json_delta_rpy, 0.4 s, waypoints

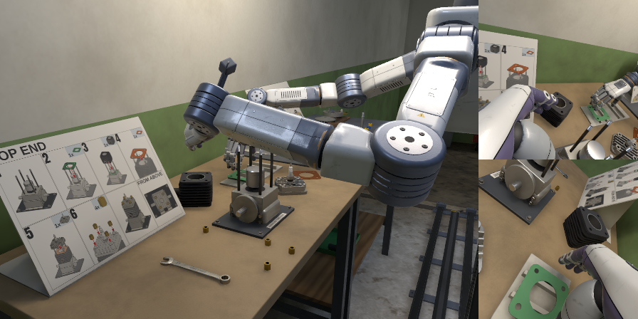R 647 5 69, 1 0 -100, 0 100 0, 96, tips 15 -12 123, 21 106 124, 4 106 125, -13 107 122, -28 104 102. L 491 382 254, -7 -82 -57, -100 9 0, 96, tips 15 12 123, 21 -106 124, 4 -106 125, -13 -107 122, -28 -104 102. Base. Camera 13 1110 469, 49 -82 -29, -86 -51 0

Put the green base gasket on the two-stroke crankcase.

{"right": {"position": {"x": -1.2, "y": 3.8, "z": -40.2}, "rotation": {"roll": -0.2, "pitch": 0.4, "yaw": -0.1}, "thumb": {"thumb_x": -0.1, "thumb_y": 0.0, "thumb_z": 0.0}}, "left": {"position": {"x": 0.0, "y": 0.2, "z": -0.4}, "thumb": {"thumb_x": 0.0, "thumb_y": -0.1, "thumb_z": 0.0}, "index": {"index_x": 0.0, "index_y": 0.1, "index_z": 0.0}, "middle": {"middle_x": 0.0, "middle_y": 0.1, "middle_z": 0.0}, "ring": {"ring_x": 0.0, "ring_y": -0.1, "ring_z": 0.0}, "little": {"little_x": 0.0, "little_y": 0.1, "little_z": 0.0}}}
